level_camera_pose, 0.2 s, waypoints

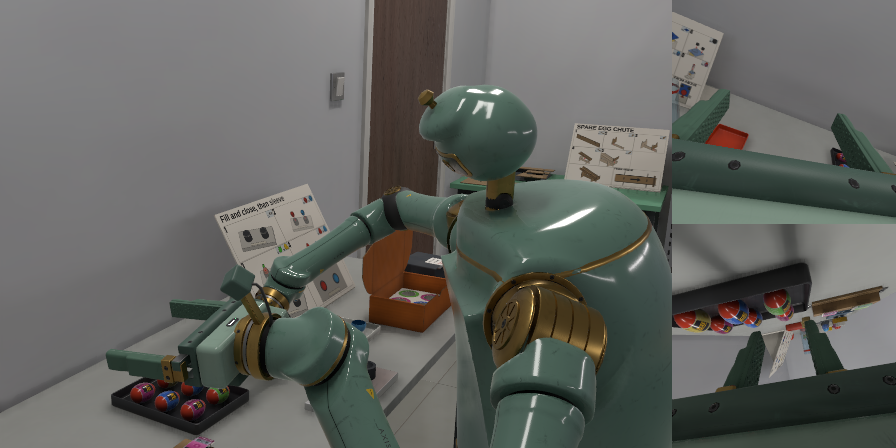R -173 579 1260, -43 52 -74, 86 0 -50, 44. L -197 328 781, -93 7 37, 36 -13 92, 110. Base. Camera 650, 1 24 97, 100 -2 0
R457645565457552426586500450044 L451582445407507537536487592110 B500500500

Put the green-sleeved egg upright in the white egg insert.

R456646564457553426586500450044 B500501501
